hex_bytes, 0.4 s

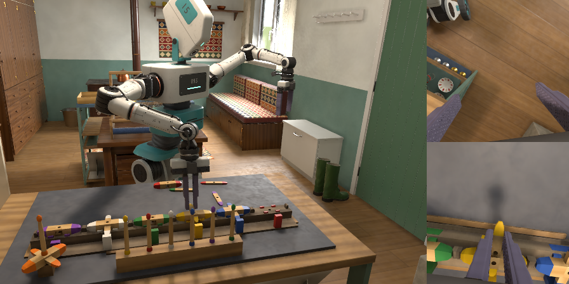R -59 559 1000, 6 98 -19, 97 -1 26, 17. L 396 371 1726, 0 100 0, 58 0 81, 128. Base. Camera 630, 1 31 95, 100 -3 0

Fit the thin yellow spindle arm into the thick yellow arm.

747800826800800800FFF800800800800800800000800800800
